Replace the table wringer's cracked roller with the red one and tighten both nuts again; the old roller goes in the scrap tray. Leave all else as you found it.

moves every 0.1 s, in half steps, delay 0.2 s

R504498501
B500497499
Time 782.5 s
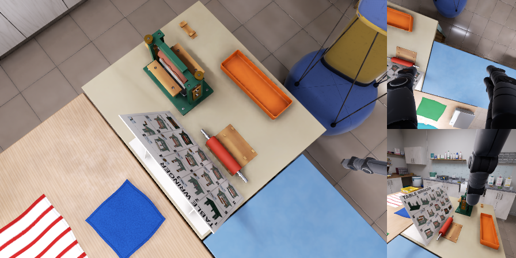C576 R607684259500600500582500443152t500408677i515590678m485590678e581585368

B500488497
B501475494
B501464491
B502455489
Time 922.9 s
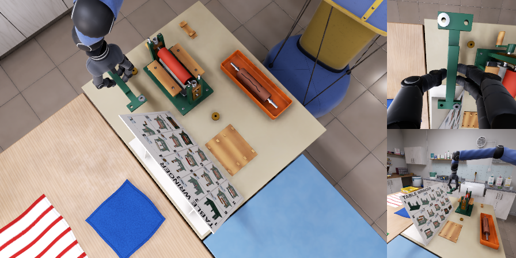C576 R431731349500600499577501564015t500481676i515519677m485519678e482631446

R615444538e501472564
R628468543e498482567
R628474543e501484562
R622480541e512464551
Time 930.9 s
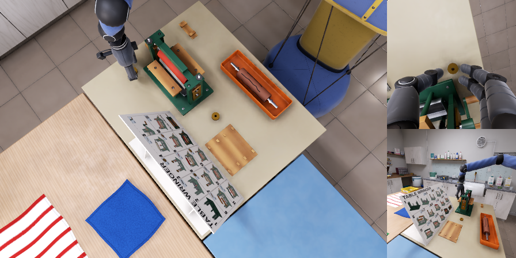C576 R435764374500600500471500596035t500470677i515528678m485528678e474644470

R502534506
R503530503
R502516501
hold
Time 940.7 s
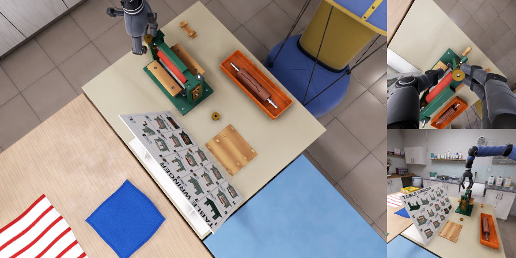C576 R455725378500600501521499598038t500472676i515529678m485536679e482622482

R492496554m500502500
R464498527i500498500
R451498512i500501500m500502500e499502496
R448500515t500507498
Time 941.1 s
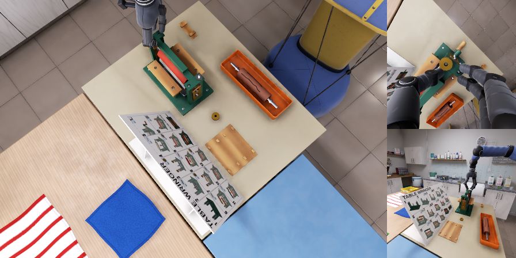C576 R462724385500600500520500598034t500470677i515526678m485525678e481624491

R459498487t500509498
R475498449t500509498
R510496441t500502500
R542496465t500499500
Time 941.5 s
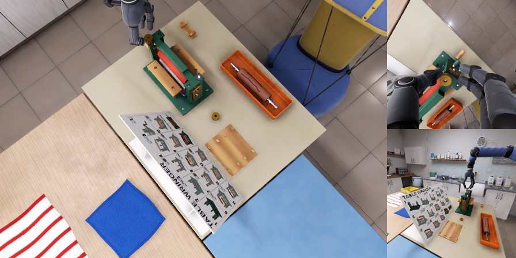C576 R452725386501600500520500598036t500468677i515527678m485527678e481624489

R559496481m500491498e501496498
R559496490m500487498
R550496521i500493499m500490498
R528496556i500488498m500498500
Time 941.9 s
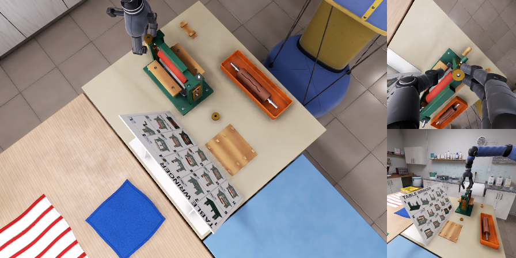C576 R455725378500600501521499598038t500472676i515530678m485536679e481622482

R492496554m500501501
R464498527i500498500m500503501
R451498512t500501500i500501500
R448502515t500506499e498504501
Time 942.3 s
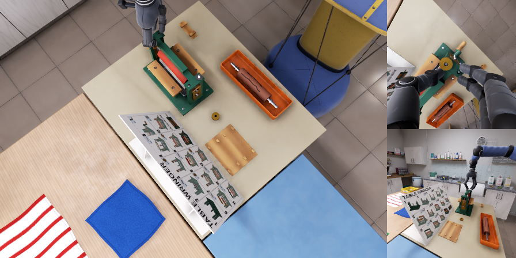C576 R462724385500600500520500598033t500470676i515526678m485526678e481624491

R459500489t500509499e500496471
R475496449t500509499
R510494441t500503500
R542496463t500499500
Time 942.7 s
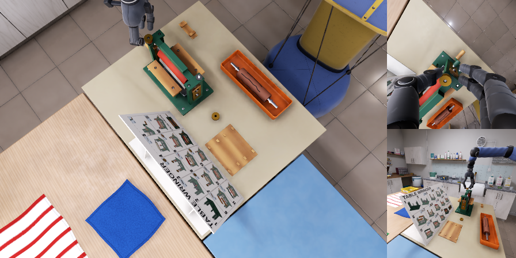C576 R451725385501600500521500598035t500470677i515527678m485527678e481624489

R561496481m500491498
R562496491m500487497
R548496522m500491498e499504534
R526496557i500488498m500498500e499510565
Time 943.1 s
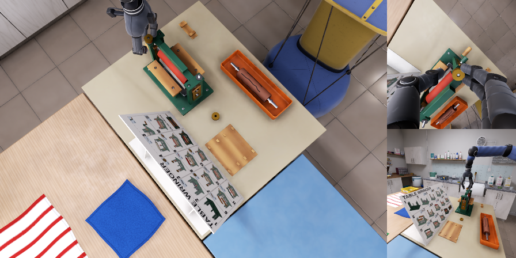C576 R456725378500600501521499598039t500472677i515534679m485533679e481623482

R494496554m500501501
R466498526i500498500
R451498510i500501500m500502500
R450500516m500501500
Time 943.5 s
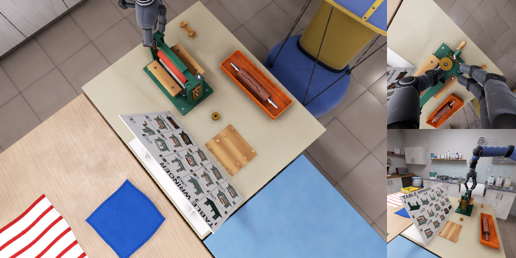C576 R462725385500600500520500598033t500470677i515527678m485526678e481624491

R484500500t500509498
R519498472t500509498
R530496467t500508498
hold
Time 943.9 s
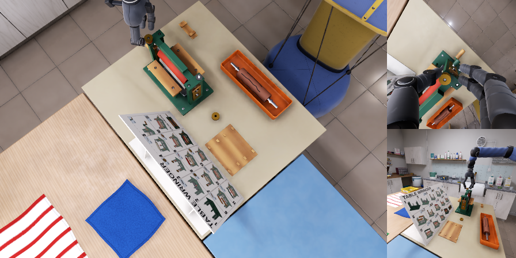C576 R453725386501600500521500598037t500467677i515527678m485527678e481625491

R507496496
hold
R505496503t500501500
R525496514t500499500e500500516
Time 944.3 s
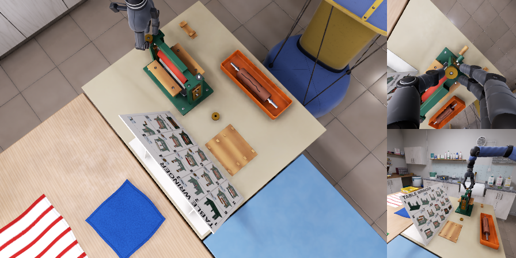C576 R457725382500600500521500598031t500474676i515527678m485527678e481624487

R544494525e502502531
R523494523e500506521
R480496512e496508501
R453498511t500505499e497506497
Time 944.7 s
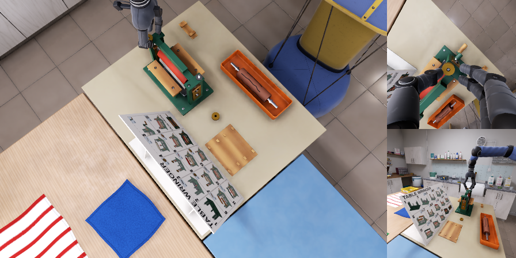C576 R461725384500600500521500598036t500469677i515527678m485527678e481623490

R447500517t500509498
R457500489t500511498
R475498449t500511498
R510496441t500503500
